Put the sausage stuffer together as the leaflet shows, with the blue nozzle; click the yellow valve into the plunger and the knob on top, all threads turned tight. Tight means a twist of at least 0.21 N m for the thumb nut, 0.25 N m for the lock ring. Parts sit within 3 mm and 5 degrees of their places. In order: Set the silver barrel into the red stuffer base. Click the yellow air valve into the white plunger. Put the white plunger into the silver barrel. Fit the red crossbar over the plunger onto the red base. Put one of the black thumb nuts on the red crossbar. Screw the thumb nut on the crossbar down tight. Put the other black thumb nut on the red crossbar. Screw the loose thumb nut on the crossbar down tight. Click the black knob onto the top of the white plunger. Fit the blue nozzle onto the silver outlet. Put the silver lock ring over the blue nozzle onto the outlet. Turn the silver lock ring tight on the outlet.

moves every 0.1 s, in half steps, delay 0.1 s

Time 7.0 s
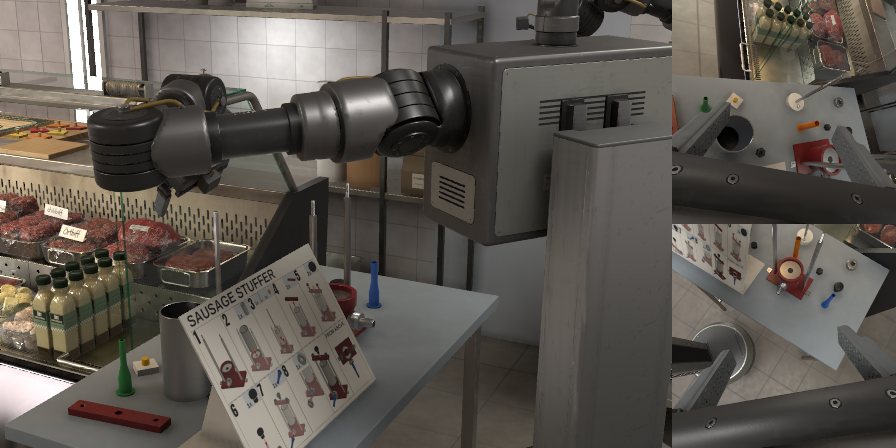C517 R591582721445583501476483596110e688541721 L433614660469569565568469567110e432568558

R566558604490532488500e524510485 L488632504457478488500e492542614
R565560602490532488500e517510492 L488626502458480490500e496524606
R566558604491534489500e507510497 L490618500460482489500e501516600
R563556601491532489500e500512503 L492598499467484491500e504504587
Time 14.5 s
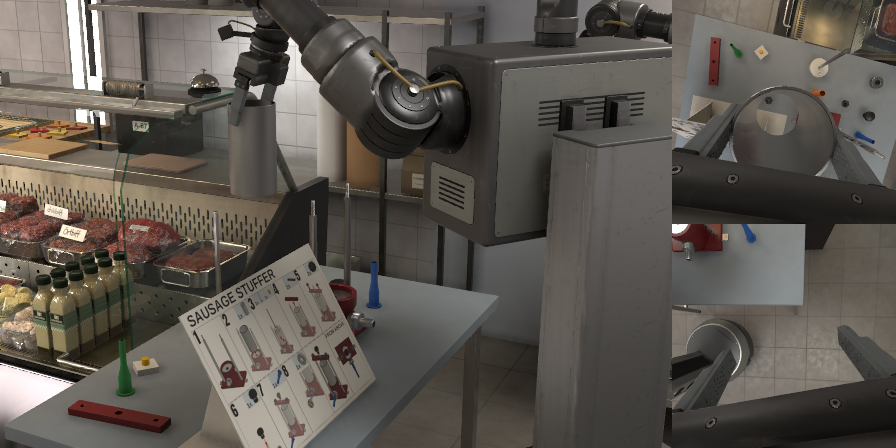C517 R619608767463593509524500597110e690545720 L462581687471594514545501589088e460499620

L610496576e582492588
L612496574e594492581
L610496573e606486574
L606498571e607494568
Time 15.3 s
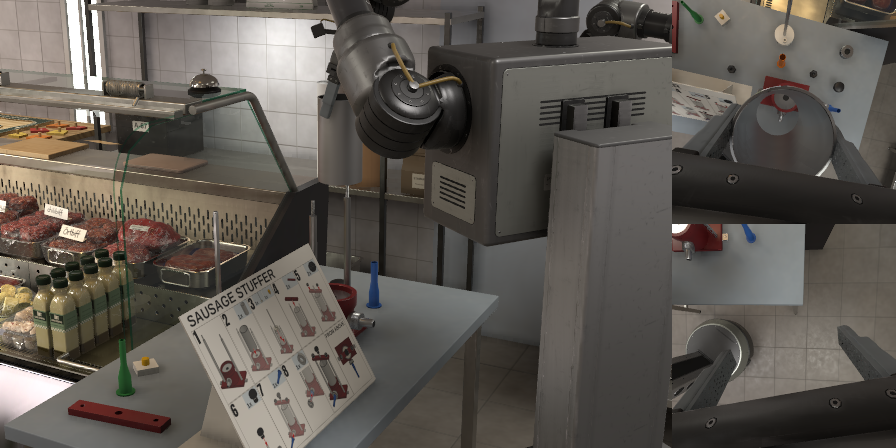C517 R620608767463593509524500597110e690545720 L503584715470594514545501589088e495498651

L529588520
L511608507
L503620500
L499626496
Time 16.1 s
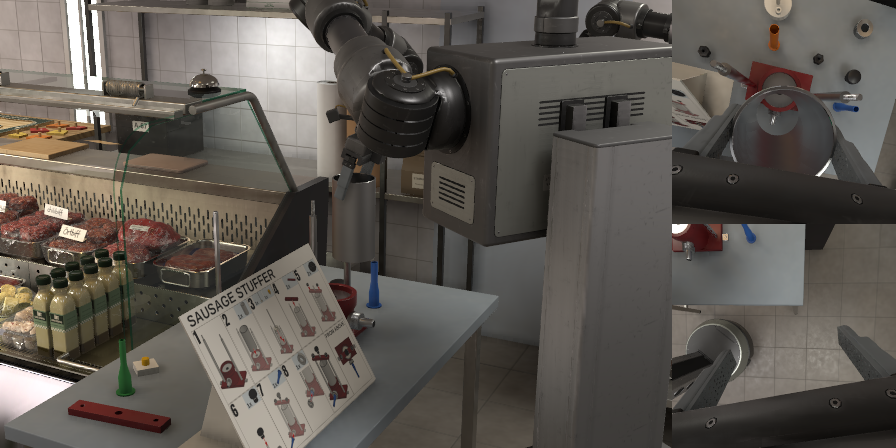C517 R620608767463593509524500597110e690545720 L508628720470594515545500589088e497527669

L466580515e479578515
L454554519e472566507
L452534521e472548500
L460514517e477530498
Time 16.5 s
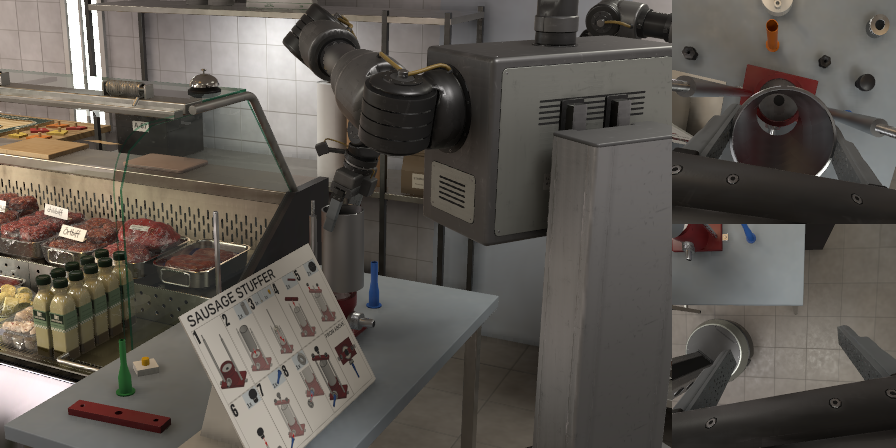C517 R620608767463593509524500597110e691545720 L501644724471594515546501589088e494542672

L473502511
L488496504
hold
hold
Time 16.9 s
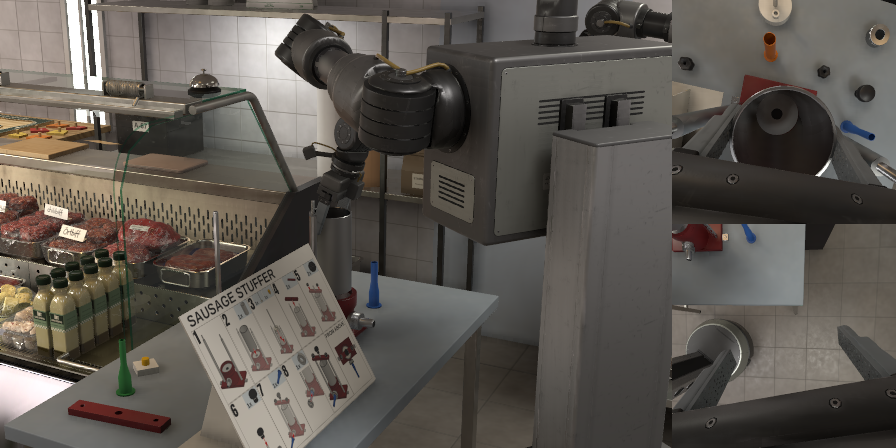C517 R619608767463593509524500597110e690545720 L496646726471594515545500589088e490547672

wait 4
L500494497
hold
L500494497
hold
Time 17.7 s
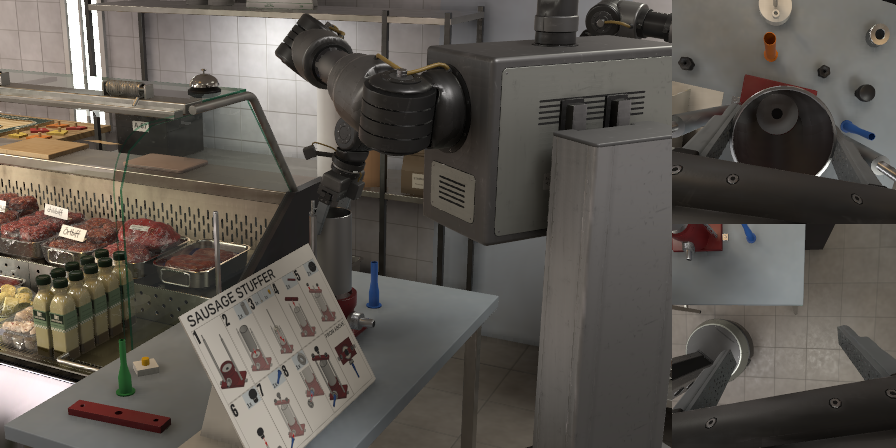C517 R620608767463593509524500597110e691545720 L496645726471594515546500589088e490546672

hold
L502496499
L502500496
L502504496
L500508497e494514499
L500508500e492522499
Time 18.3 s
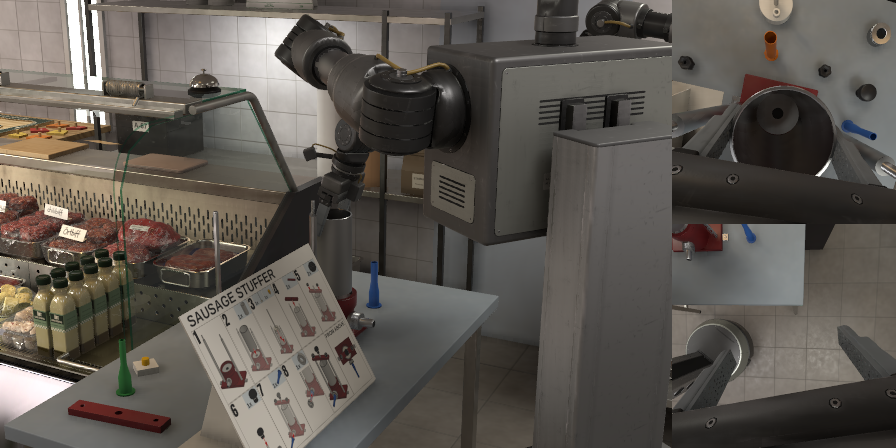C517 R620608767463593509524500597110e690545720 L496647725471594515546500589088e490547672

L502508499e492522499
L500508497
L500508497
L500508497
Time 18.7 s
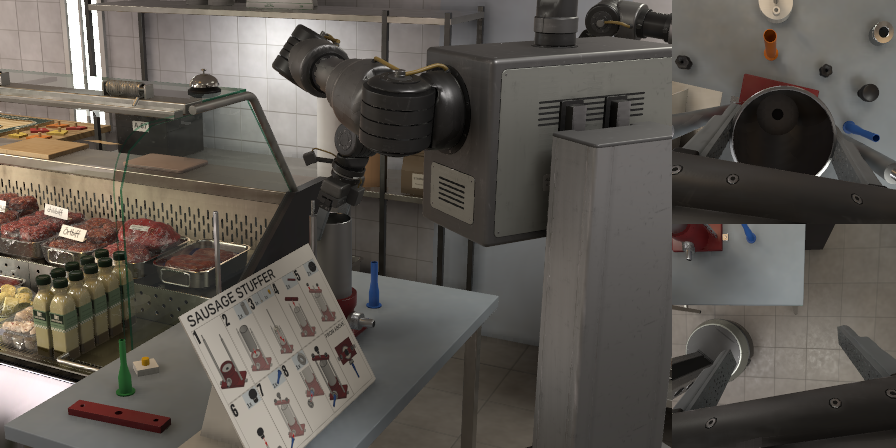C517 R619608767463593509524500597110e690545720 L496649725470594515546500589088e489551672

L502508499
L502506499
L502506499
L502504499
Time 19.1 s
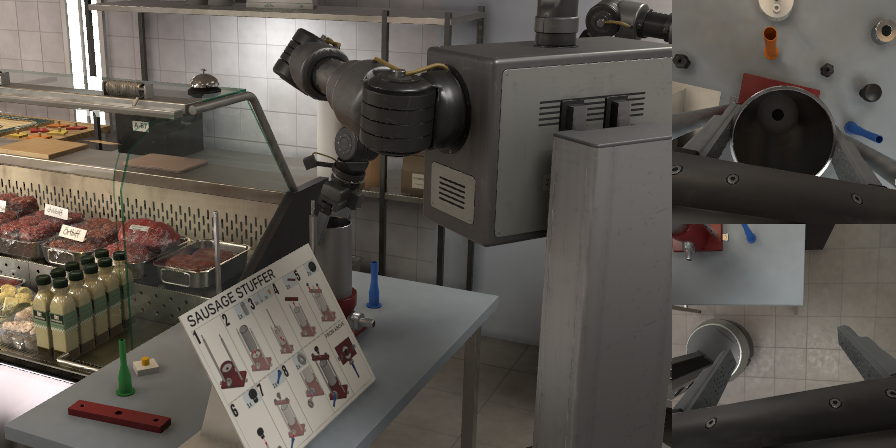C517 R620608767463593509524500597110e690545720 L496651725470594515546500589088e489553672

hold
L502504499500500500500
hold
hold
L500496500
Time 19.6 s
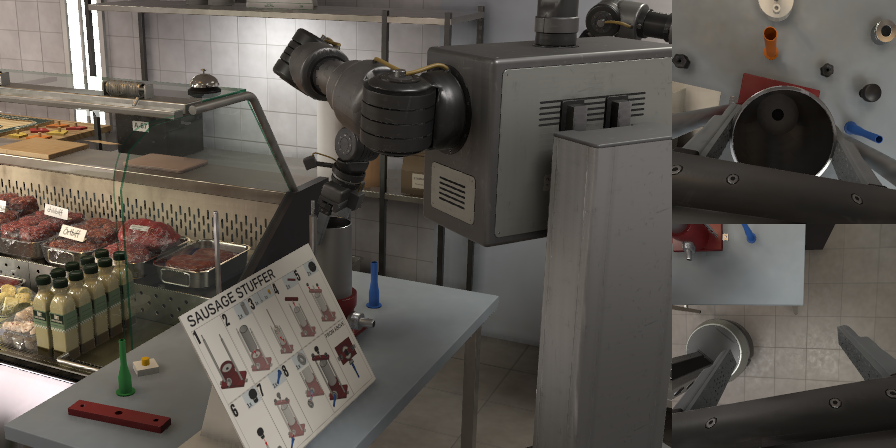C517 R620608767463593509524500597110e690545720 L496651725470594515545500589088e489553672

hold
hold
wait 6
L502498499500500500510
L502498499500500500509
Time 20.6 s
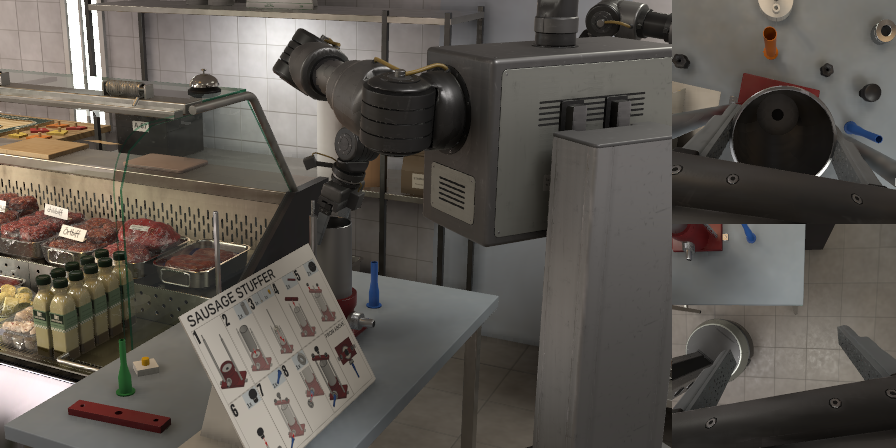C517 R620608767463593509524500597110e690545720 L496651725471594515546500589088e489553672

hold
hold
R500500497
R501500492 L499496498
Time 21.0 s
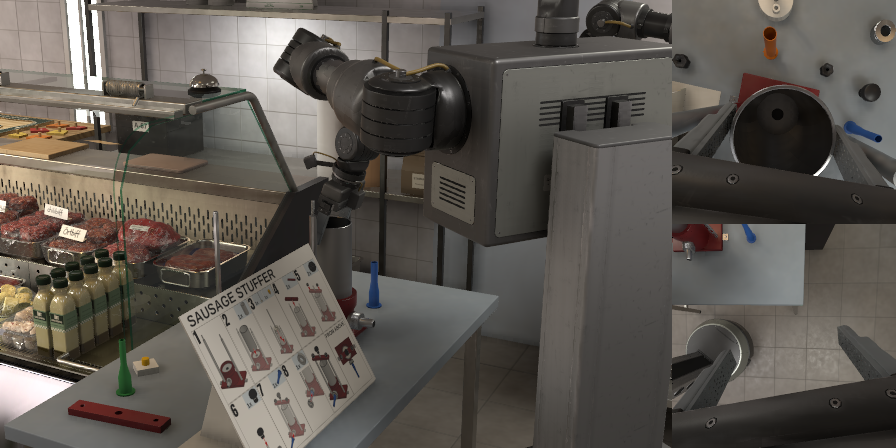C517 R620608767463593509524500597110e690545720 L496651725470594515546500589097e489553672

R502498480 L499486498
R504498461 L499460498
R507498442 L499434498
R510500436 L500408497
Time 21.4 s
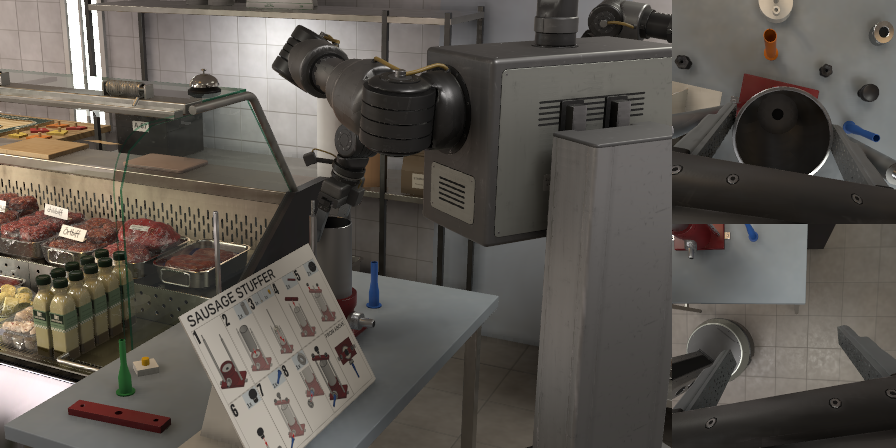C517 R620608764463593509524500597110e693546719 L496648725470594515546500589097e488550671

R510498436 L502392499
R507498451 L502396499
R505500468 L500416500e507432484
R500502484 L498442501e513442487
